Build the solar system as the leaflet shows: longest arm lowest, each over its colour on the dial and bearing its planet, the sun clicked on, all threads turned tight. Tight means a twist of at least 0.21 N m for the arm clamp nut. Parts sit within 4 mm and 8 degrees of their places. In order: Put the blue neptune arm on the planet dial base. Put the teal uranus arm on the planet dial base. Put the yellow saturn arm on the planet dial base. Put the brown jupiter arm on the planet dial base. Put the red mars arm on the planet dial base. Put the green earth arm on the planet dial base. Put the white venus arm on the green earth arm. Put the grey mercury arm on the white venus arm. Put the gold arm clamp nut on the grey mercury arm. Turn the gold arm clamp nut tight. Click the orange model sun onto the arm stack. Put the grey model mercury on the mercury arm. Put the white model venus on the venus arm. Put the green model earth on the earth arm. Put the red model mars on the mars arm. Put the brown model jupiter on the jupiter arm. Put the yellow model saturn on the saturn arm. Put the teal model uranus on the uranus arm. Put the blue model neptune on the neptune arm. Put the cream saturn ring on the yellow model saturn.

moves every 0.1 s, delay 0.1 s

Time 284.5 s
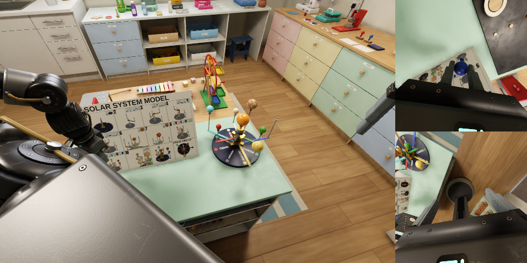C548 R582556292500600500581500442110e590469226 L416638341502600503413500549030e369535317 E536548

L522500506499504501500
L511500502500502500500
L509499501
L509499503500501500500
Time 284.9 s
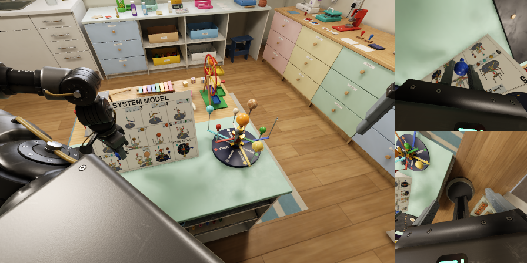C548 R582556292500600500581500442110e590469225 L428638344501600501418500557030e374547328 E536548

L510499504500502501500
L510500503500502501500
L510500502500502500500
L509499502
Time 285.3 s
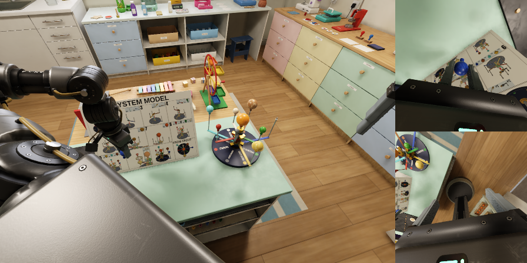C548 R582556292500600500581500442110e590469225 L432638345500600501419500558030e377551332 E536548

L509499502500502500500
L509500502
L511501502499502500500
Re499500500 L510500503e509503509
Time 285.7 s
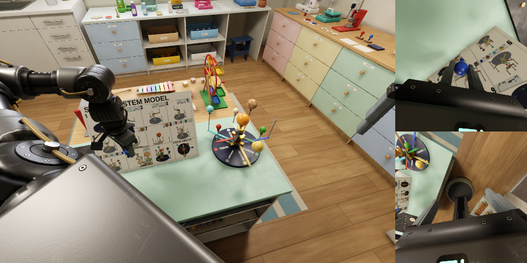C548 R582556292500600500581500442110e590469226 L436638347500600501420500560030e380555335 E536548

L512499503500502500500e510499512
Re500500501 L516496505501502500500e515495515
L520495506501503500500e518496519
L521495507e520496520
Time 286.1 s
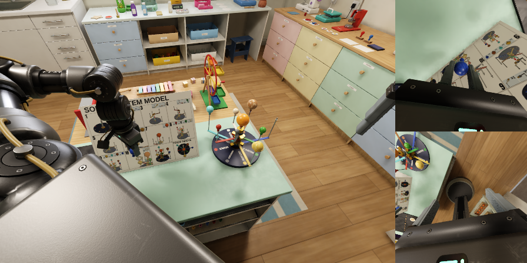C548 R582556292500600500581500442110e590469226 L441638348500600500422500562030e384556340 E536548

L521495506500502501500e520495518
L520496505500503500500e520496518
L525494506e523496518
L541487510501503499500e537487526
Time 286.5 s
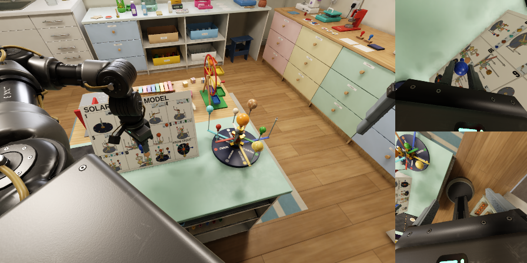C548 R582556292500600500581500442110e590469225 L450636350500600501424499565030e392554347 E536548

L556479514502504498500e551474531
L563473516503504497500e555462528
L563471516503504496500e554456520
L561469517504504496500e553454513
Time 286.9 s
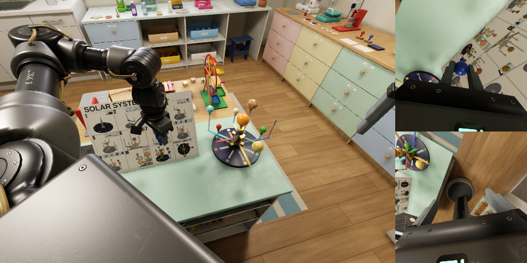C548 R582556292500600500581500442110e590469225 L470628355502600503427500569030e411545358 E536548

L559468517505503495500e548464508
L559468516505503495500e545473505
L560470516505504494500e543480503
L562473517505504494500e543483502
